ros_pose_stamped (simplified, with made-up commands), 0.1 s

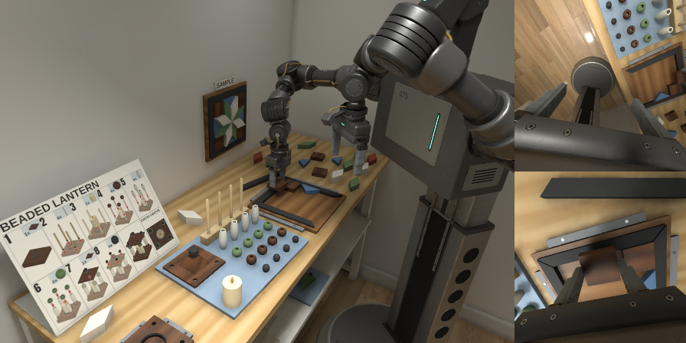R 360 -397 68, 0 0 -100, -80 -60 0, 58. L 317 -19 333, 0 0 -100, 0 -100 0, 110. Base. Camera 838 773 779, -28 -84 -47, -95 31 3
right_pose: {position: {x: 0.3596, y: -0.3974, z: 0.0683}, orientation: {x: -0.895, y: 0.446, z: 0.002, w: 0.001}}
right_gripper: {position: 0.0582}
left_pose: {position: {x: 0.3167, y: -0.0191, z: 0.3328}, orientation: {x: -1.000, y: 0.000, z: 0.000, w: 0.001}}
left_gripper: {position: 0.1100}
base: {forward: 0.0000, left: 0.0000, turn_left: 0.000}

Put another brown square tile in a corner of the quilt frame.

right_pose: {position: {x: 0.3858, y: -0.3555, z: 0.0681}, orientation: {x: -0.902, y: 0.433, z: 0.003, w: 0.001}}
right_gripper: {position: 0.0484}
left_pose: {position: {x: 0.3164, y: -0.0190, z: 0.3333}, orientation: {x: -1.000, y: 0.000, z: 0.000, w: 0.000}}
